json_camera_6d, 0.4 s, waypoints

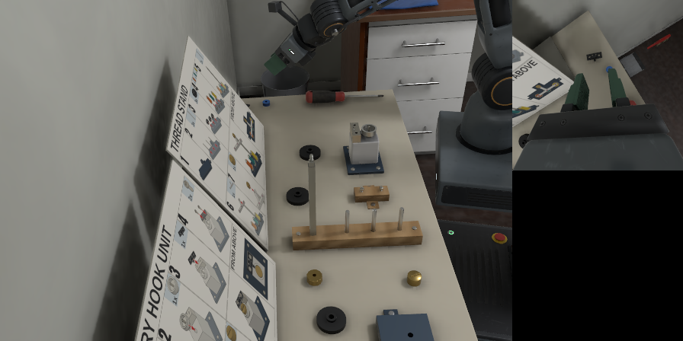R 49 -264 1362, -60 41 69, 39 -60 70, 34. Base. Camera 807, -8 -77 -63
{"arm": {"position": [0.049, -0.264, 1.362], "rotation": [-0.700, -0.687, -0.196, 0.393, -0.599, 0.697], "gripper": 0.034}, "base": [0.000, 0.000, 0.000]}

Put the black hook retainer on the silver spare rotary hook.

{"arm": {"position": [0.002, -0.195, 1.423], "rotation": [-0.699, -0.686, -0.200, 0.386, -0.598, 0.703], "gripper": 0.022}, "base": [0.000, 0.000, 0.000]}
